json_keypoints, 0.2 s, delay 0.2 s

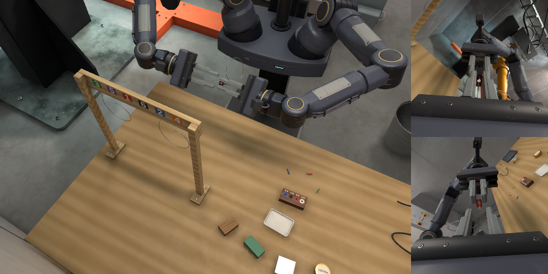R 528 -83 261, -3 99 -13, 70 -7 -71, 25. L 544 -43 273, -17 -98 -7, -71 7 71, 11. Camera 1157 190 979, -50 -24 -83, -40 92 -3
{"right": {"points": [531.7, -202.0, 277.2, 512.3, -81.4, 277.4, 544.1, -84.8, 245.2]}, "left": {"points": [564.8, 75.4, 280.9, 533.4, -41.5, 284.0, 555.5, -43.8, 262.0]}}

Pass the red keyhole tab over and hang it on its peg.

{"right": {"points": [529.0, -184.2, 273.1, 512.4, -63.6, 272.0, 540.9, -66.7, 243.5]}, "left": {"points": [564.9, 75.4, 280.9, 537.5, -41.8, 280.1, 551.6, -43.3, 266.0]}}
